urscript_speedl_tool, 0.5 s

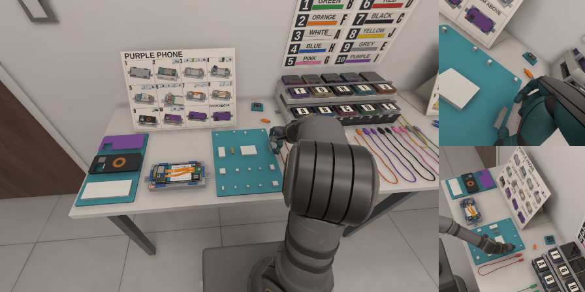R 193 528 476, -17 98 -2, -2 1 100, 28, tips 13 11 90, 13 68 92, 5 36 62. Base. Head -5 48. Camera 555, 0 74 67, 100 0 0

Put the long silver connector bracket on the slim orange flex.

speedl(in_tool([0.002, 0.000, 0.024, 0.00, 0.00, 0.00]), a=5)
rq_move(165)
set_thumb([0.000, 0.000, 0.000])
set_index([0.000, 0.000, 0.000])
set_middle([0.000, 0.000, 0.000])
set_base([0.000, 0.000, 0.000])
set_head([0.00, 0.00])
